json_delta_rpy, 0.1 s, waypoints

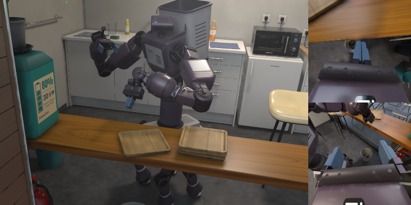R 462 -90 1165, -3 96 -29, 99 7 11, 94. L 559 350 976, 54 34 -77, 52 -85 -1, 0. Camera 1222 1596 1574, -51 -77 -38, -84 53 4

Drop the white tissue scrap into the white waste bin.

{"right": {"position": {"x": -0.2, "y": -0.1, "z": 0.4}}, "left": {"position": {"x": -10.2, "y": -33.4, "z": -15.0}, "rotation": {"roll": 0.2, "pitch": -0.7, "yaw": 1.6}}}
